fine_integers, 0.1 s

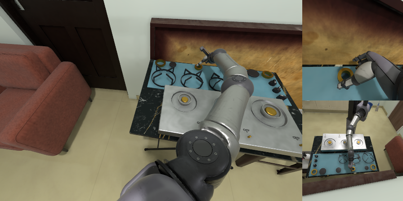R 408 -748 778, 51 6 -86, 12 -99 0, 52, tips 13 -5 105, 12 83 106, 5 36 62, -8 34 55. Base. Head -40 55. Camera 105 -49 1294, 44 -37 -82, -64 -77 0
40799,-74818,77798,-29880,-1769,-8344,5193,1287,-486,10456,1239,8303,10569,524,3631,6205,-842,3358,5512,0,0,0,-6983,9601

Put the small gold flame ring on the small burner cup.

40798,-74845,75968,-29981,-1666,-8277,4457,1287,14,10456,1322,8067,10550,524,3632,6216,-825,3383,5506,-8,-6,0,-6960,9602
